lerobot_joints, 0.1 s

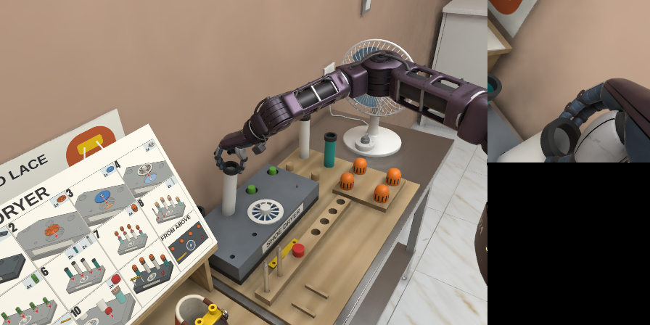R joints 97 45 -106 88 54 -53 65, 641 -209 236, 15 -1 -99, 99 -8 15, 35, tips 13 15 105, 20 63 105, 6 63 105, -9 36 47, -18 35 43. Torso joints 713. Base. Camera 322 514 794, 30 -77 -57, -95 -31 -8
{"j1.pos": 96.9, "j2.pos": 44.9, "j3.pos": -105.8, "j4.pos": 88.4, "j5.pos": 53.9, "j6.pos": -52.6, "j7.pos": 64.9, "grip.pos": 43, "thumb_x.pos": 12.8, "thumb_y.pos": 15.4, "thumb_z.pos": 104.5, "index_x.pos": 20.2, "index_y.pos": 62.9, "index_z.pos": 105.2, "middle_x.pos": 5.5, "middle_y.pos": 63.1, "middle_z.pos": 105.1, "ring_x.pos": -8.8, "ring_y.pos": 35.5, "ring_z.pos": 46.6, "little_x.pos": -18.4, "little_y.pos": 35.0, "little_z.pos": 42.6, "t1.pos": 713.3, "forward.pos": 0.0, "left.pos": 0.0, "turn_left.pos": 0.0}

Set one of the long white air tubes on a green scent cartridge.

{"j1.pos": 96.9, "j2.pos": 43.0, "j3.pos": -105.7, "j4.pos": 84.1, "j5.pos": 58.4, "j6.pos": -52.4, "j7.pos": 60.9, "grip.pos": 25, "thumb_x.pos": 13.7, "thumb_y.pos": 34.4, "thumb_z.pos": 100.4, "index_x.pos": 19.0, "index_y.pos": 53.4, "index_z.pos": 103.4, "middle_x.pos": 5.4, "middle_y.pos": 53.4, "middle_z.pos": 102.3, "ring_x.pos": -9.0, "ring_y.pos": 35.7, "ring_z.pos": 46.5, "little_x.pos": -18.1, "little_y.pos": 35.0, "little_z.pos": 42.5, "t1.pos": 713.3, "forward.pos": -0.1, "left.pos": -0.1, "turn_left.pos": 0.0}
